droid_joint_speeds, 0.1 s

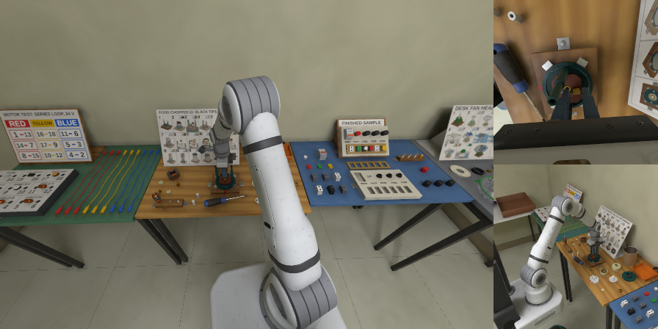R joints -12 37 101 0 42 -68, 593 116 71, 0 0 -100, 98 -18 0, 19. Torso joints 477. Base. Camera 4 133 710, 69 -15 -71, -21 -98 0

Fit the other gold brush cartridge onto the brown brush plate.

[0.00, -0.32, -0.12, 0.00, 0.44, 0.00, 0.82, 0.000, 0.000, 0.000, 0.00]
